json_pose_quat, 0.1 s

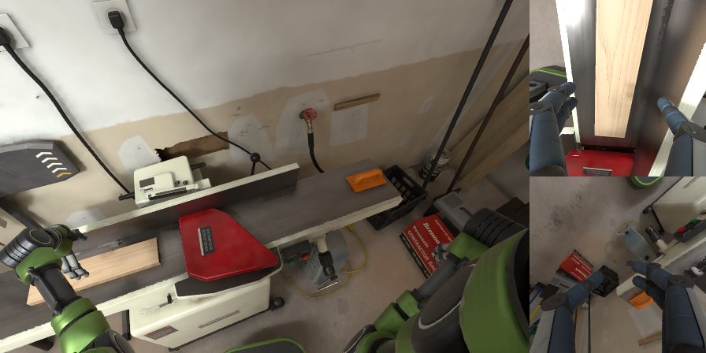R 256 -549 263, 20 0 -98, 42 91 9, 40, tips 0 -29 146, 12 28 146, -12 28 147. L 516 510 129, 0 0 -100, 98 17 0, 114, tips 0 66 146, 12 -65 147, -12 -65 147. Base. Camera 106 -11 948, 60 -11 -79, -18 -98 0
{"right": {"position": [0.256, -0.549, 0.263], "rotation": [0.100, 0.216, 0.971, 0.023], "gripper": 0.040, "thumb": [0.000, -0.029, 0.146], "index": [0.012, 0.028, 0.146], "middle": [-0.012, 0.028, 0.147]}, "left": {"position": [0.516, 0.510, 0.129], "rotation": [0.001, 0.643, 0.766, -0.002], "gripper": 0.114, "thumb": [0.000, 0.066, 0.146], "index": [0.012, -0.065, 0.147], "middle": [-0.012, -0.065, 0.147]}, "base": [0.000, 0.000, 0.000]}

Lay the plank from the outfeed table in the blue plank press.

{"right": {"position": [0.256, -0.550, 0.262], "index": [0.012, 0.027, 0.146]}, "left": {"position": [0.516, 0.509, 0.128], "rotation": [0.000, 0.643, 0.766, -0.002], "thumb": [0.000, 0.066, 0.145]}}
